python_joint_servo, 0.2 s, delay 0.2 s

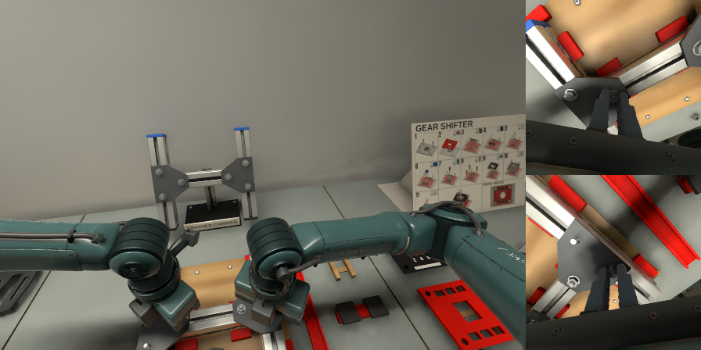R joints 62 29 -81 128 -113 101 129, 292 -64 924, 0 0 -100, -56 -83 0, 12. L joints 90 36 -108 126 80 -76 -134, 323 106 923, -1 0 -100, -70 -71 0, 12. Torso joints 439. Base. Camera 115 -16 1382, 79 -15 -59, -18 -98 0
right.servo_j([1.087, 0.499, -1.422, 2.229, -1.967, 1.755, 2.255])
right.gripper.move(0.012)
left.servo_j([1.573, 0.630, -1.879, 2.201, 1.394, -1.325, -2.331])
left.gripper.move(0.012)
torso.move(0.439)
base.move(0.000, 0.000, 0.000)

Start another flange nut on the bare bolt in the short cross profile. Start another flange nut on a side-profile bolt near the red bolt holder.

right.servo_j([1.041, 0.497, -1.375, 2.228, -1.982, 1.787, 2.568])
right.gripper.move(0.000)
left.servo_j([1.584, 0.623, -1.893, 2.199, 1.394, -1.316, -2.654])
left.gripper.move(0.000)
